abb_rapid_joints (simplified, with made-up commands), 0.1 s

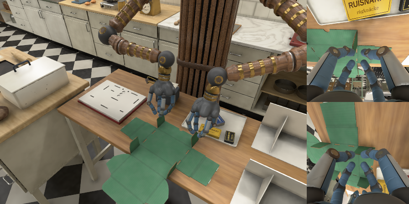R joints 41 57 -108 116 34 -87 -38, 584 -51 103, 33 1 -95, -45 88 -15, 30, tips 0 -25 179, 25 -1 179, 0 25 179, -25 0 179. L joints 52 73 -115 113 48 -63 14, 639 172 102, 29 -11 -95, -48 84 -24, 31, tips 0 25 179, 25 0 179, 0 -25 179, -24 0 179. Torso joints 518. Base. Camera 1333 276 863, -69 -33 -65, -41 91 -3
T_ROB_R: MoveAbsJ [41.3,57.4,-107.9,116.5,34.3,-86.8,-37.7], v10, fine, tool0;
T_ROB_R: g_MoveTo 29.8;
T_ROB_R: Set_thumb [0.0,-24.6,179.1];
T_ROB_R: Set_index [24.9,-0.5,178.8];
T_ROB_R: Set_middle [0.1,24.7,179.1];
T_ROB_R: Set_ring [-24.6,-0.2,179.0];
T_ROB_L: MoveAbsJ [52.3,72.9,-115.0,112.8,48.5,-63.2,14.4], v10, fine, tool0;
T_ROB_L: g_MoveTo 30.6;
T_ROB_L: Set_thumb [0.0,25.3,179.1];
T_ROB_L: Set_index [25.1,0.4,179.3];
T_ROB_L: Set_middle [0.0,-24.9,178.7];
T_ROB_L: Set_ring [-24.4,0.4,178.8];
Set_torso [517.6];
Set_base [0.0,0.0,0.0];

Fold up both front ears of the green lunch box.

T_ROB_R: MoveAbsJ [40.2,58.3,-108.2,116.2,35.4,-87.7,-39.5], v50, fine, tool0;
T_ROB_R: Set_thumb [0.0,-24.9,179.7];
T_ROB_R: Set_index [25.0,-0.4,178.8];
T_ROB_R: Set_middle [0.0,25.4,178.8];
T_ROB_R: Set_ring [-24.9,-0.3,179.2];
T_ROB_L: MoveAbsJ [52.2,72.9,-115.0,112.8,48.4,-63.4,14.5], v10, fine, tool0;
T_ROB_L: Set_thumb [0.0,25.4,179.1];
T_ROB_L: Set_index [24.8,0.3,179.1];
T_ROB_L: Set_ring [-24.3,0.3,178.9];
Set_base [0.1,0.0,0.0];
